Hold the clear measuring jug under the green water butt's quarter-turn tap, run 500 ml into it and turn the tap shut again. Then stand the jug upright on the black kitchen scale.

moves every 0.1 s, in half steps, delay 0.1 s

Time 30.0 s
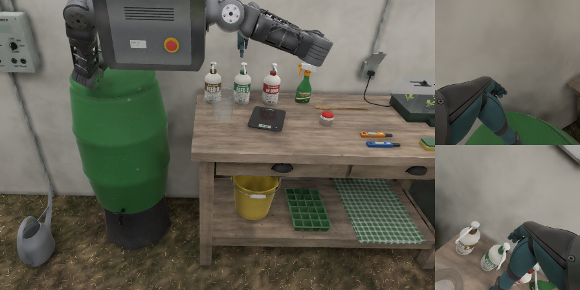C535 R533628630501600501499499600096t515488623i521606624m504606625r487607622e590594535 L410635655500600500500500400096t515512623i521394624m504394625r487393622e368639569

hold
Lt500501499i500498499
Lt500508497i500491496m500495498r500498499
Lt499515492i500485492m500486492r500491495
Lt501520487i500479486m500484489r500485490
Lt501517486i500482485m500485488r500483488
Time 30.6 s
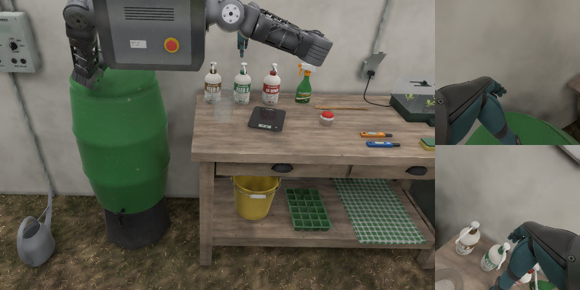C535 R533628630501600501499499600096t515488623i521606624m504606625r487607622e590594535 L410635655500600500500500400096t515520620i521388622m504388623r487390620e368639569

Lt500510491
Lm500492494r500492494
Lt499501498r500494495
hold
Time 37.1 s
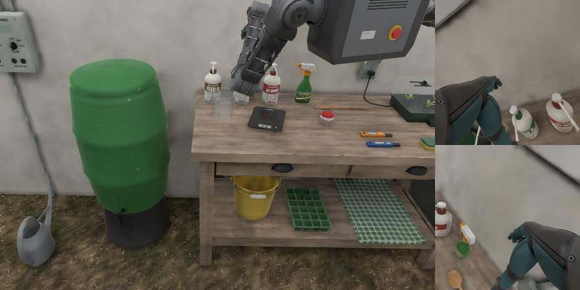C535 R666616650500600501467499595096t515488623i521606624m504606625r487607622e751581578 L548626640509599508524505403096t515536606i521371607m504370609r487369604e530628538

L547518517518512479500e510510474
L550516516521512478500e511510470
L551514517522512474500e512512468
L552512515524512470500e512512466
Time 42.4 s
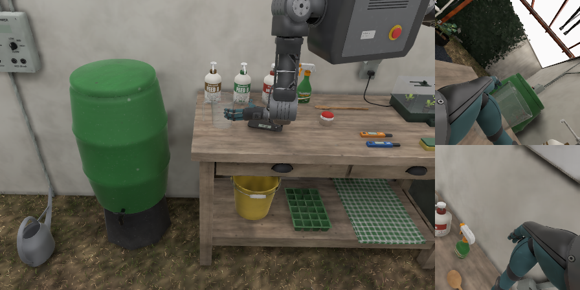C535 R666616650500600501467499595096t515488623i521606624m504606625r487607622e751581578 L529682593435501576576500565096t515536606i521370607m504369608r487369604e563635503

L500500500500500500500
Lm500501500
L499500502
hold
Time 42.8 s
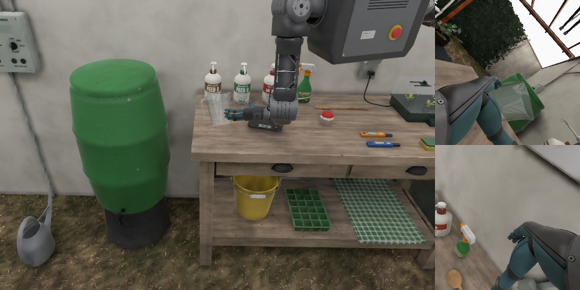C535 R666616650500600501467499595096t515488623i521606624m504606625r487607622e751581578 L529682593435502576576500565096t515536606i521370607m504369608r489368604e563635503

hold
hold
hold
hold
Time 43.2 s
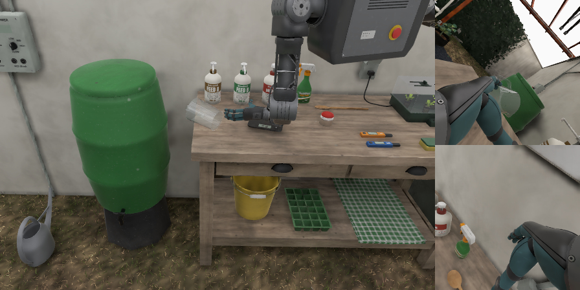C535 R666616650500600501467499595096t515488623i521606624m504606625r487607622e751581578 L529682594435502576576500565096t515536606i521370607m504370608r487369604e563635503

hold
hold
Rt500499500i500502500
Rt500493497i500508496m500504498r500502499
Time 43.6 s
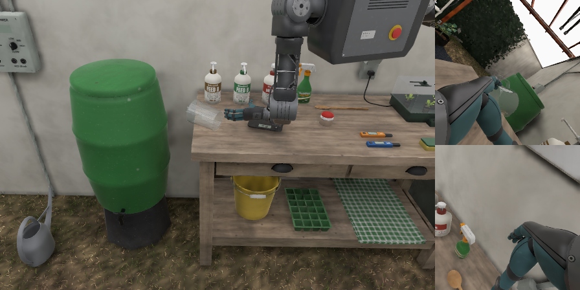C535 R666616650500600501467499595096t515488623i521606624m504606625r487607622e751581578 L529682594435502576576500565096t515536606i521370607m504370608r487369604e563635503

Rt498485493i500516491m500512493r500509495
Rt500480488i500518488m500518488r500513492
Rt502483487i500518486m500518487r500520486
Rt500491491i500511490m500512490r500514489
